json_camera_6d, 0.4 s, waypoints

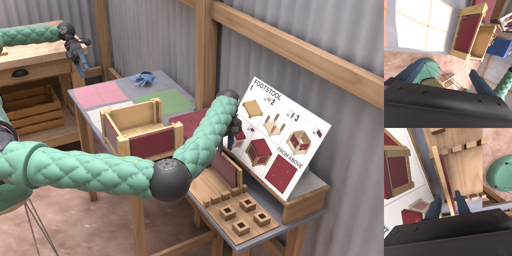R 126 79 1649, -1 85 53, -87 25 -42, 34. L -508 -268 2029, 43 90 -1, 37 -19 -91, 110. Base. Camera 1103, 1 -85 -53
{"right": {"position": [0.126, 0.079, 1.649], "rotation": [0.486, 0.467, -0.739, -0.874, 0.247, -0.419], "gripper": 0.034}, "left": {"position": [-0.508, -0.268, 2.029], "rotation": [0.825, -0.382, 0.417, 0.373, -0.188, -0.909], "gripper": 0.110}, "base": [0.000, 0.000, 0.000]}

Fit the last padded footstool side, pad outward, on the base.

{"right": {"position": [0.127, 0.132, 1.684], "rotation": [0.494, 0.466, -0.734, -0.869, 0.262, -0.419], "gripper": 0.034}, "left": {"position": [-0.508, -0.268, 2.029], "rotation": [0.825, -0.382, 0.417, 0.372, -0.188, -0.909], "gripper": 0.110}, "base": [0.000, 0.000, 0.000]}
